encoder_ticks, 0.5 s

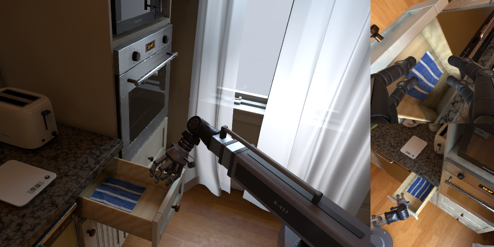R joints 37 36 44 40 -90 -92, 594 -207 914, 39 52 -76, 42 63 65, 49, tips 18 -32 147, 18 32 147, -18 32 146, -18 -32 147. Torso joints 772. Camera 307 539 1649, 23 -82 -52, -94 -32 8
2465,36,44,2507,1025,999,49,18,-32,147,18,32,147,-18,32,146,-18,-32,147,772

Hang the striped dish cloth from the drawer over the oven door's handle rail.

2384,56,64,2363,1088,1274,49,18,-32,147,18,33,147,-18,32,147,-18,-32,147,772
